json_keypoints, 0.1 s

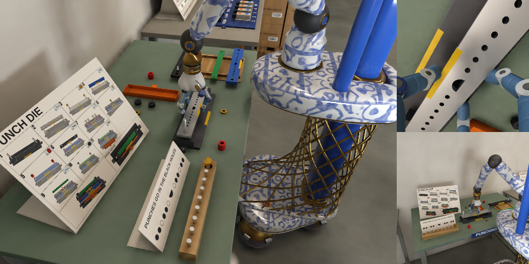R 425 206 871, 2 2 -100, 100 5 2, 57, tips 0 -37 148, 28 23 148, -31 19 147. Base. Camera 227 1063 1530, 15 -73 -66, -98 -20 0
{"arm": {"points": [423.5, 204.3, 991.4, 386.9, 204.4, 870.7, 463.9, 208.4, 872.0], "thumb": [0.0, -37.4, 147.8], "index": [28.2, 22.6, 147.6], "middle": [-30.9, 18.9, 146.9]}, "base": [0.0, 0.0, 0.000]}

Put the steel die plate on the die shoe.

{"arm": {"points": [422.3, 203.2, 990.1, 392.3, 203.6, 869.8, 454.7, 206.8, 870.5], "thumb": [0.0, -31.8, 147.2], "index": [26.1, 14.7, 147.1], "middle": [-31.4, 17.5, 147.9]}, "base": [-0.1, 0.0, 0.000]}
